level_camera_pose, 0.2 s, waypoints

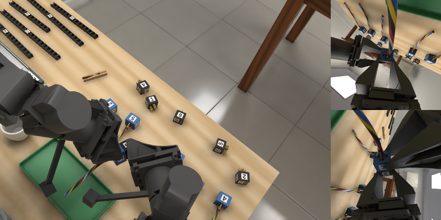R 12 588 283, -17 30 94, -26 -93 25, 27. L -22 580 266, 77 60 21, -50 35 79, 29. Camera 699, 12 83 55, 99 -15 0
R503647321483530594474407525027 L494645317577560521450535579029

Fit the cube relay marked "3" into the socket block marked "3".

R503647321485531594477406527017 L494645316577560521450535580019
